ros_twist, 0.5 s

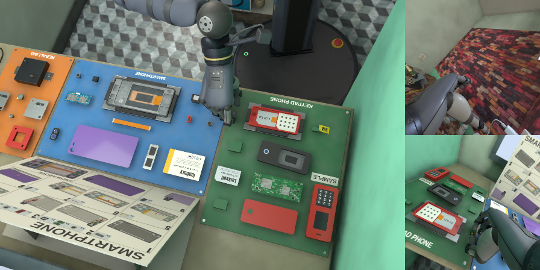R 461 -260 12, 8 23 -97, 95 -33 0, 6, tips 18 32 106, 18 62 108, 6 43 74, -9 41 66, -21 39 60. L 537 280 286, 89 -45 5, -41 -84 -36, 96, tips 15 12 123, 21 -106 124, 4 -106 125, -13 -107 122, -28 -104 102. Camera 822 -257 804, -36 -10 -93, 5 99 -13

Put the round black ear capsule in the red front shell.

right_twist: {linear: {x: 0.008, y: -0.005, z: -0.016}, angular: {x: 0.00, y: 0.00, z: 0.00}}
right_gripper: {position: 0.006}
right_thumb: {thumb_x: 0.000, thumb_y: 0.000, thumb_z: 0.000}
right_index: {index_x: 0.000, index_y: 0.000, index_z: 0.000}
right_middle: {middle_x: 0.000, middle_y: 0.000, middle_z: 0.000}
right_ring: {ring_x: 0.000, ring_y: 0.000, ring_z: 0.000}
right_little: {little_x: 0.000, little_y: 0.000, little_z: 0.000}
left_twist: {linear: {x: 0.000, y: 0.000, z: 0.000}, angular: {x: 0.00, y: 0.00, z: 0.00}}
left_gripper: {position: 0.096}
left_thumb: {thumb_x: 0.000, thumb_y: 0.000, thumb_z: 0.000}
left_index: {index_x: 0.000, index_y: 0.000, index_z: 0.000}
left_middle: {middle_x: 0.000, middle_y: 0.000, middle_z: 0.000}
left_ring: {ring_x: 0.000, ring_y: 0.000, ring_z: 0.000}
left_little: {little_x: 0.000, little_y: 0.000, little_z: 0.000}
